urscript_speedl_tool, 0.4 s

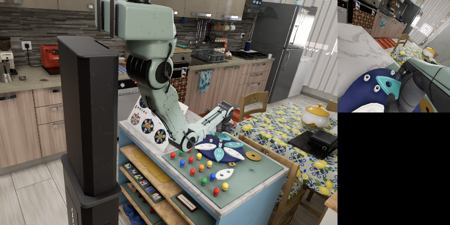R 385 722 1275, -6 100 4, 54 0 84, 29, tips 22 23 131, 22 89 131, 8 53 77, -13 52 68. Base. Camera 812, 5 43 90, 99 -11 0

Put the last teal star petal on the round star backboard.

speedl(in_tool([0.148, 0.004, 0.049, -0.03, 0.00, 0.48]), a=5)
rq_move(223)
set_thumb([0.000, 0.000, 0.000])
set_index([0.000, 0.000, 0.000])
set_middle([0.000, 0.000, 0.000])
set_ring([0.000, 0.000, 0.000])
set_base([0.000, 0.000, 0.000])
